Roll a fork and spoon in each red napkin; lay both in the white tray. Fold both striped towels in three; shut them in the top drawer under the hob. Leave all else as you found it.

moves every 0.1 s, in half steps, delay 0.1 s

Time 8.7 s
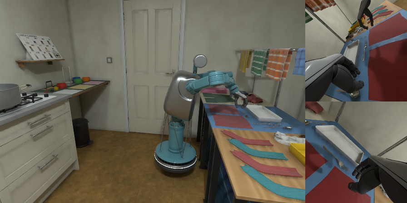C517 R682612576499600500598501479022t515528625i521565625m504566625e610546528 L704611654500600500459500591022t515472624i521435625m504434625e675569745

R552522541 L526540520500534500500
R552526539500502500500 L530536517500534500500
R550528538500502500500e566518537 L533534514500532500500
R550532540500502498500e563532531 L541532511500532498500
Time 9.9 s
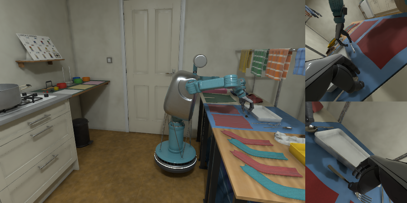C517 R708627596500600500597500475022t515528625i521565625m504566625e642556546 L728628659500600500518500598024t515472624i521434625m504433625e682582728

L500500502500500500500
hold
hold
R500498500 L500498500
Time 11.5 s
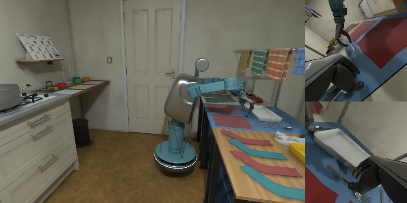C517 R708627596500600500597500475022t515528625i521565625m504566625e643560544 L728628659500600500518500598024t515472624i521434625m504433625e684586731

R500502500 L509500496t500499500
R500506500 L521500490t500494499i500504499m500501500
R500510500 L534500484t500498500i500502500
R500512498 L543498482t500496499i500503499
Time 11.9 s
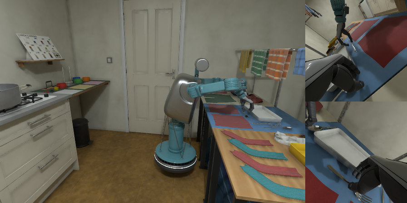C517 R708628596500600500597500475022t515528625i521565625m504566625e643560544 L731628658499600500518500598020t515470624i521436625m504434625e685586728

R500512498 L547498481t501490497i500506498m500503499
R500512498 L547500481t500501500i500500501m500500501
R500510500 L544500484t500496499i500502500m500502500
R500508500498502500500 L538500487502498498500t500493498i500505499m500503499
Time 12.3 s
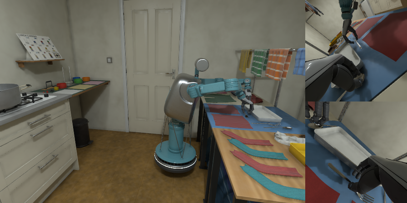C517 R708630596500600500597500475022t515528625i521565625m504566625e643561544 L741627654499600500518500598013t516465623i521439625m504435625e687585713

R500508500 L527502491t500504501i500498500m500501500
R500510500
R500510498 L504502501
R500506500 Le501502508
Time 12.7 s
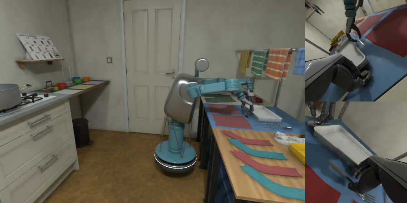C517 R708632596500600499597500474022t515528625i521565625m504566625e644562545 L745628652500600500517500599016t516468624i521437625m504436625e686582696

hold
hold
hold
hold
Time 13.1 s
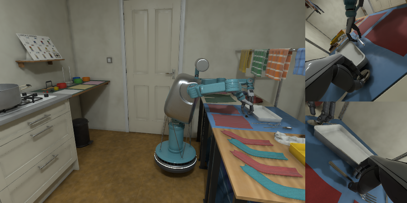C517 R708633596500600499597500474022t515528625i521565625m504566625e644563544 L745628653500600500517500599018t515470624i521436625m504436625e686582697

hold
hold
R502500502
hold
hold
L500500502
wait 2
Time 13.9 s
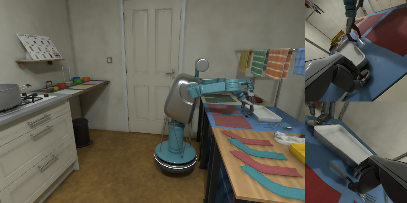C517 R709633596500600499597500474022t515528625i521565625m504566625e644563545 L745628653500600500517500599018t515470624i521436625m504436625e686582696

R496500501 L498500500 B501501500
R490500502 L492500501 B503501500
R486500503 L486502503 B507500500
R482502501 L482502503 B510500500
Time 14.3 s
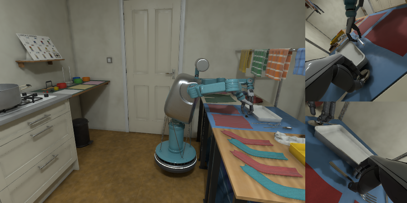C517 R708633596500600499597500474022t515528625i521565625m504566625e645562545 L745628653500600501517499599018t515470624i521436625m504436625e687583701

R478502502 L478500502 B511500500
R474500505 L472500505 B512500500
R472498505 L471498505498500500500 B513500500
R474502505 L474500505 B513500500
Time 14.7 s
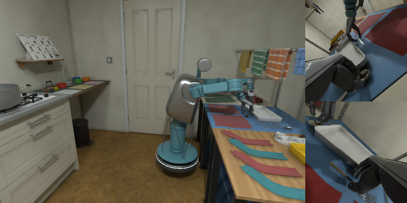C517 R708633596500600499597500474022t515528625i521565625m504566625e648562543 L745628653501600501517499599018t515470624i521436625m504436625e693585713

R476502504 L476502504 B512500500
R478500504e494504491 L478500504 B510500500
R484500503 L484500503 B507500500
R490500502 L490500502 B504500500
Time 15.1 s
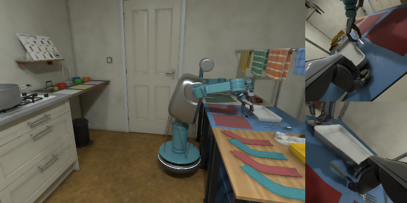C517 R708633596500600499597500474022t515528625i521565625m504566625e652562540 L745628653500600500517500599018t515470624i521436625m504436625e697586719

hold
hold
L502500500
R500500500 L511502496
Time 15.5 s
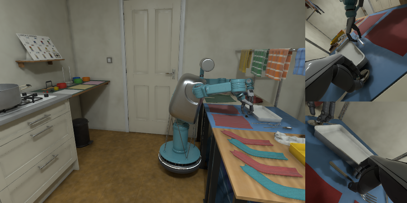C517 R708633596500600499597500474022t515528625i521565625m504566625e653562540 L745628653500600500517500599018t515470624i521436625m504436625e698586721

L521506492
L526506489500498500500
L529506491
L529504491
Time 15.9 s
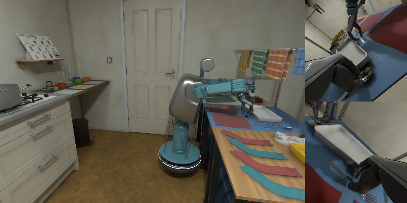C517 R708633596500600499597500474022t515528625i521565625m504566625e653562540 L749629652500600500516500599018t515470624i521436625m504436625e698586715

L527504491
L517502493
hold
hold
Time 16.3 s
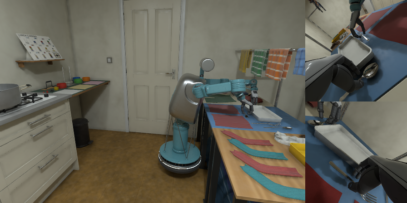C517 R708633596500600499597500474022t515528625i521565625m504566625e653562540 L754630650500600500516500599018t515470624i521436625m504436625e699585705

L500500500500498500500
hold
hold
R500504500 L500506500
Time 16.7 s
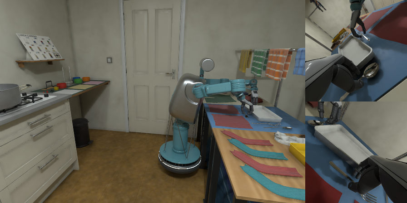C517 R708633596500600499597500474022t515528625i521565625m504566625e653562540 L754630650500600500515500599018t515470624i521436625m504436625e699585705

R498508498 L500512498
R498510498 L499516496
R498510498 L499514496
R500510498502502500500 L499514496
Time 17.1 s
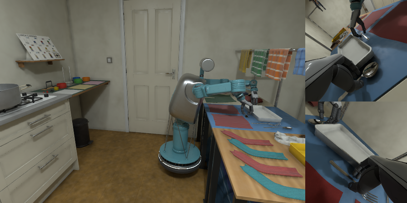C517 R708634596500600499597500474022t515528625i521565625m504566625e653562540 L754631650500600500515500599018t515470624i521436625m504437625e699586705

R500510498 L501516496
L501514496m500497501
L499510496502500500500m500496501
Lm500495501
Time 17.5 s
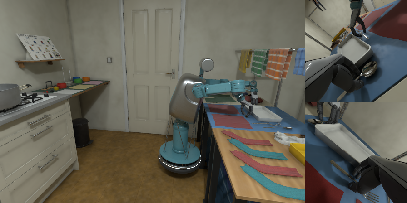C517 R708635596500600500596500473022t515529624i521565625m504566625e653563540 L754633650500600499515501599017t515470624i521436625m504439624e698587705

L499506496m499494501
hold
Rt500505500i500497500m500495500 Lt500496500i500504500m500502501
hold
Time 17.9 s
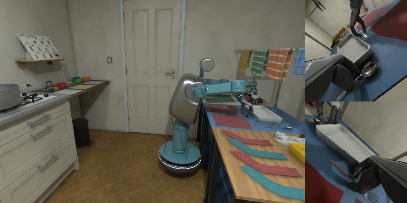C517 R708635596500600501596500473022t515529624i521565625m504565625e653563539 L754634649501600499515501599018t515470624i521436625m504437625e698588705

Ri500496500m500495500 Li500504500m500504500
Rt500506500i500496501m500495500 Lt500497500i500504500m500505500
Rt500507500m500495500 Lt500497500i500504500m500505500
Rt500508499i500495500m500495500 Li500504500m500505500
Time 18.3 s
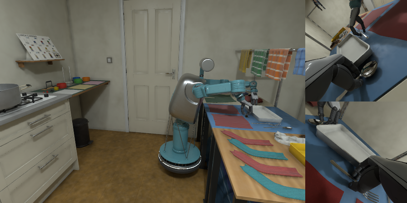C517 R707635596500600501596500474016t515530625i521562625m504560626e653563539 L754634649500600500515500599010t516466624i521441625m504441625e698588705

Rt500509499i500493500m500494500 Lt499497500i500505500m500505500
Rt500510499i500493500m500494500 Lt499497500i500505500m500505500
Ri500494500 Lt500496500i500505500
Rt501506498i500497499m500498499 Lt500498499i500501499m500501499
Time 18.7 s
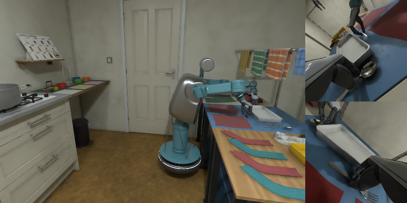C517 R708635596500600501596500474006t515534626i521555626m504554626e653563539 L754634649500600500515500599002t515463624i521446626m504447626e698588705

Rt501512496i499494497m500497497 Lt501492497i499505497m500501498
Rt502518493i499491495m500495496 Lt502486495i499508496m500503498
Rt502520493i499490496 Lt502487495m500504498
Rm501494497 Lt501489496i500507497
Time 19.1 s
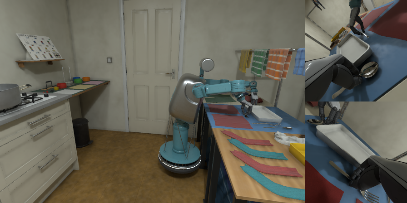C517 R708635596500600501596500474003t515535625i521553625m504553625e653563539 L754634649500600500515500599000t515459623i521449624m504449624e698588705

Li500508497m500503499
Ri499489496
hold
hold
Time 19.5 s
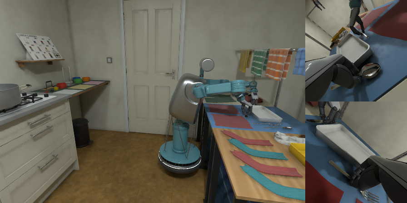C517 R708635596500600501596500473002t515536625i521553626m505553625e653563539 L754634649500600500515500599000t515457622i522449624m504451624e698588705

hold
Lt502490496
L502502498
hold
hold
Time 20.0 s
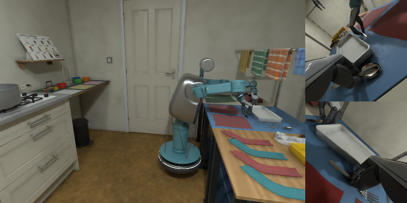C517 R708635596500600501596500473002t515536625i520553626m505553625e653563539 L754634649500600500515500599000t515457622i522449624m504451624e698588705

hold
R498502498 L502494502
R498496498 L500488502
R498488500 L498486502m501502499
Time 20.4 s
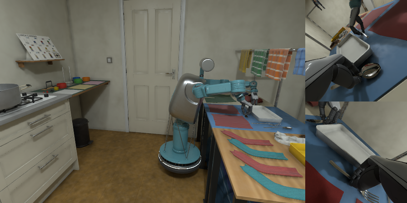C517 R708635596500600501596500473002t515536625i520553626m505553625e653563539 L754634649500600500515500599000t515457622i522449624m504451624e698588704

R496482501 L498486502t501495498i499505498m501501499
R496482501 L498486502t501499500i499502499m500499500
R498486500 L498488502
R498490500 L500492502
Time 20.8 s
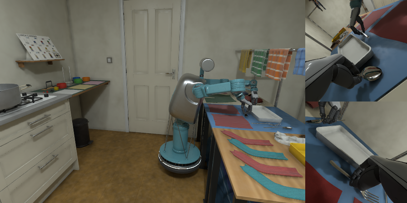C517 R707632596500600500596500473002t515536625i520553626m505553625e652561539 L754631649500600500515500599000t515458623i521449624m504451624e699586706

hold
hold
hold
R497494496 L498490502500498500500
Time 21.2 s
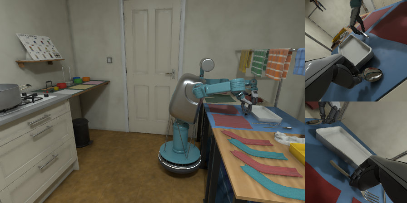C517 R707631596500600500596500473002t515536625i520553626m505553625e651560539 L754630650500600500515500599000t515458623i521448624m504450624e699586706

R492484491 L497478505
R487474486500498500500 L496464509500496500500
R483470483 L492456512500492500500
R477468476500498500500 L485456519500486500500e497478560
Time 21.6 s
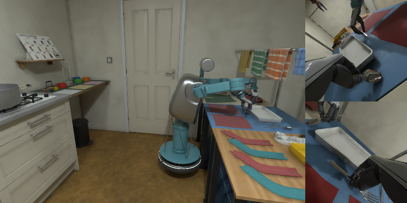C517 R705628594500600500597500474002t515536625i520553626m505553625e649559537 L753625651501600500513500599000t515458623i521448624m504450624e699584708

R474470468498498500500 L476458525500480500500
R471474463498498500500 L465466531500478502500
R470480461500496500500 L458470534498478502500t501496499i500504499m500501500
R472484458e446518461 L453478533498476500500t501494498i499505499m500502500
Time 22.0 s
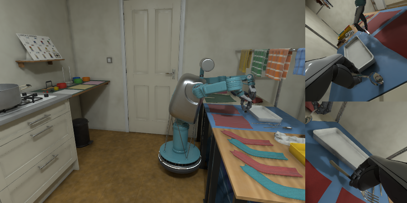C517 R700621588500600500597500475002t515536625i520553626m505553625e640557531 L749617656500600501500499600000t515458623i521448624m504450624e697580723

R472486456 L450482528500476500500t501493497i499506498
R471486454498498502500t501518494m500494498 L453488521500476502500t501491497i499508497m501503499
R471488454 L456492514498478502500t502489496i499509496
R471490454500498500500 L457498510498478500500m501503498
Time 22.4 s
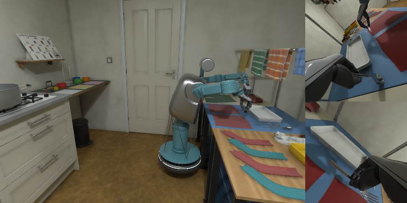C517 R694618579500600500597500477002t515536625i520553626m505553625e628561524 L739613662501600500482500598000t515458623i521449625m504451624e692578739

R473490454500498500500 L457498510500476500500t502489496e477486541
R473490454500498500500 L457498510500476502500e478480535
R473492454 L459498510500476502500e479484530
R475494452500498500500 L461498509500476502500e481492528
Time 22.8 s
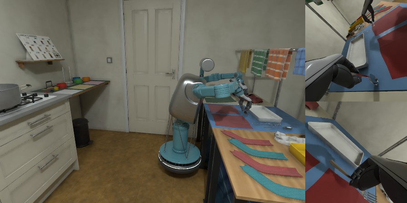C517 R688616569500600500598500479002t514536625i520553626m505554626e615566518 L729612664500600500466500594000t515457623i520449625m505452624e687576748

R475494452 L461498509500476500500
R475494452498498500500 L461498509500478500500
R475496452498498500500t501517494m500493496 L461498507500478502500
R477498451 L461500507500476502500
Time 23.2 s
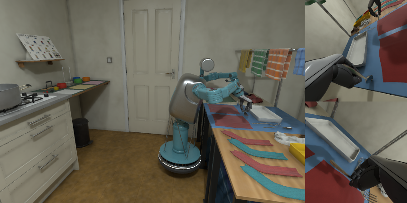C517 R682614559500600500598500480002t514536625i520553626m505554626e602574516 L721612666501600500450500587000t515457623i520449625m505451624e683574754

R477498451500498502500 L463500507500476500500
R479498455 L467500508500478500500
R483498461 L471500505500480500500
R486498468 L476500504500484500500
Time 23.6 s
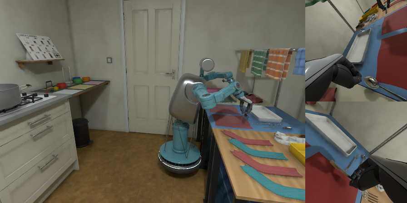C517 R677614549500600500598500482002t514536625i520553626m504553626e593583515 L713612667500600500436500577000t515457623i520449625m505451624e681573757

R490500477 L482500503500490500500
R494500489 L490500502
L498500500500498500500t501496499i500504499m499501500
Lt500502500i501501500m499499501
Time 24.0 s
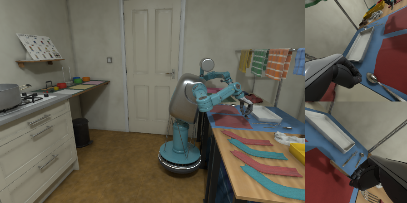C517 R675614544500600500598500482002t514536625i520553626m504553626e589587516 L709611668501600500430501571000t515457623i520449625m505451624e680572758

Li501501500
Lt500501500
hold
Lt501499500
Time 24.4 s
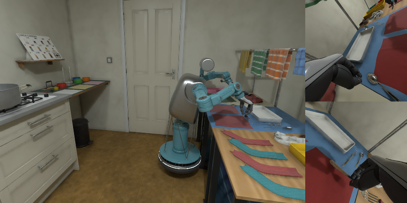C517 R675614544500600500598500482002t514536625i520553626m504553626e589587516 L709611668501600500430501571000t515460623i521449625m504451625e680572757

R502502500 L500502500500500502500t501498500
Li499502499e498492500
Re496494501
Re492486501 Le496488501
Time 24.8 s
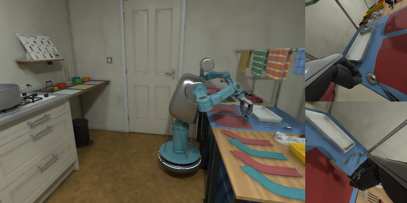C517 R675614544500600500598500482002t514536625i520553626m504553626e589587516 L709612668500600500430500571000t515459623i521449625m504451625e680572757

Re490480502 Le494490501
R500500500e502504500 L500500500e500502500
hold
hold
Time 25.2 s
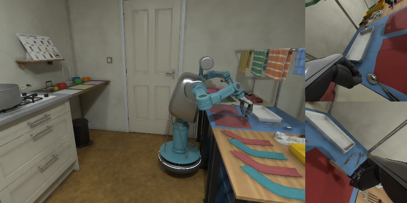C517 R675614544500600500598500482002t514536625i520553626m504553626e588584516 L709611668500600500430500571000t515459624i521449625m504450625e679570757

hold
hold
E500503
E500521
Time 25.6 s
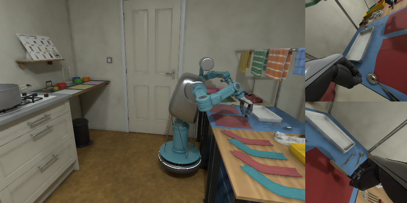C517 R675614544500600500598500482002t514536625i520553626m504553626e588586516 L709611668500600500430500571000t515459624i521449625m504450625e679571757

E500548
E500570
E500573
E500553
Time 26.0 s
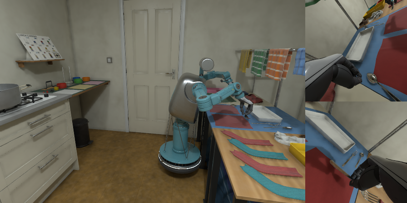C517 R675614544500600500598500482002t514536625i520553626m504553626e588586516 L709612668500600500430500571000t515459624i521449625m504450625e679571757

hold
hold
hold
hold
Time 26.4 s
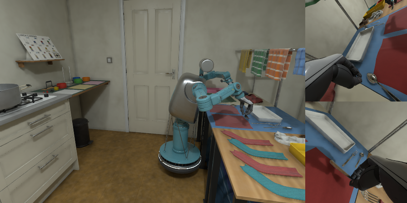C517 R675614544500600500598500482002t514536625i520553626m504553626e588586516 L709612668500600500430500571000t515459624i521449625m504450625e679571757

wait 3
L500502500
R500502500
Re496488501 Le498494500
Re494480501 Le494488499
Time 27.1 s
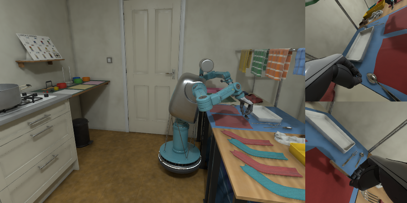C517 R675614544500600500598500482002t514536625i520553626m504553626e588586516 L709612668500600500430500571000t515459624i521449625m504450625e679571757

Re492474501 L500500500e494484499
Re492472501 Le492484499
Re492468501 Le492482499
R502500500e492464501 Le492478499
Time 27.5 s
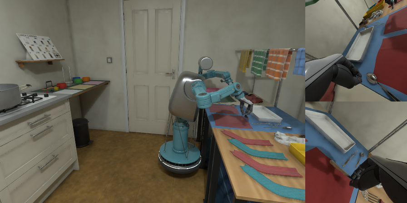C517 R675614544499600500598501482002t514536625i520553626m504553626e587581516 L709612668500600500430500571000t515459624i521449625m504450625e678568757

Re494462501 Le491478498
Re494460501 L500502500e491480498
Re494458501 Le491478498
Re496458501 Le491478498
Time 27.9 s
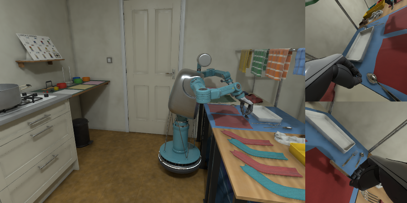C517 R675614544500600500598500482002t514536625i520553626m504553626e585573517 L709612668500600500430500571000t515459624i521449625m504450625e676563757

R500502500e498458500 Le491478498
Re498456502 Le491478496
Re500452502 Le491478496
Re504446501 Le491476496
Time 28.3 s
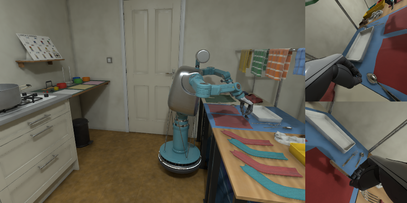C517 R675615544499600500598501482002t514536625i520553626m504553626e585564517 L709612668500600500430500571000t515459624i521449625m504450625e674558756

Re506442501 Le491474494
Re509440502 Le491472494
Re513440502 Le491472494
R500498500e515442503 Le491472494
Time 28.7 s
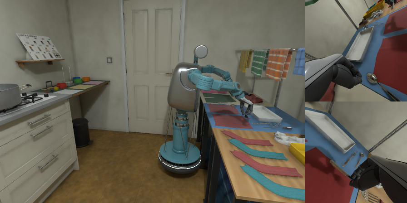C517 R675614544500600500598500482002t514536625i520553626m504553626e586552517 L709612668500600500430500571000t515459624i521449625m504450625e672553755

Re517444503 L500500500e492472491
Re515452503 Le493478493
Re513464504 Le495484495
Re509474502 L500498500e495486497
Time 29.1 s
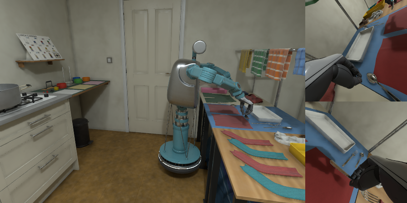C517 R675614544500600500598500482002t514536625i520553626m504553626e590540518 L709612668500600500430500571000t515459624i521449625m504450625e671547753

R500498500e507480503 Le497488496
Re504482501
R500496500
hold
